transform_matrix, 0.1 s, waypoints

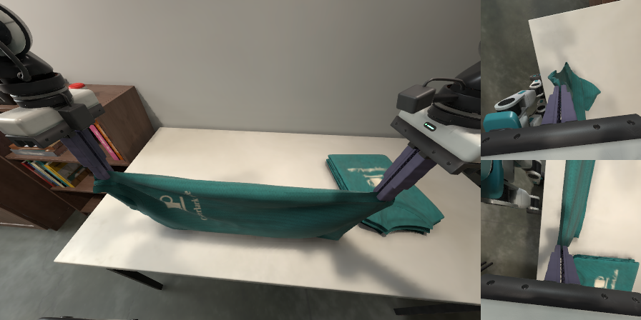R 362 -277 294, -6 0 -100, 100 -2 -6, 3. L 373 338 294, -6 1 -100, 100 -2 -6, 3. Base. Camera 152 6 574, 71 5 -70, 7 -100 0
right matrix: 0.019 0.998 -0.056 0.362 1.000 -0.019 0.003 -0.277 0.002 -0.056 -0.998 0.294; gripper: 0.003
left matrix: 0.023 0.998 -0.059 0.373 1.000 -0.022 0.007 0.338 0.005 -0.059 -0.998 0.294; gripper: 0.003
base: 0.000 0.000 0.000

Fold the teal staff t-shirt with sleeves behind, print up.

right matrix: 0.018 0.997 -0.073 0.355 1.000 -0.018 -0.002 -0.277 -0.004 -0.073 -0.997 0.288; gripper: 0.001
left matrix: 0.023 0.996 -0.082 0.366 1.000 -0.023 0.002 0.339 0.000 -0.082 -0.997 0.287; gripper: 0.001
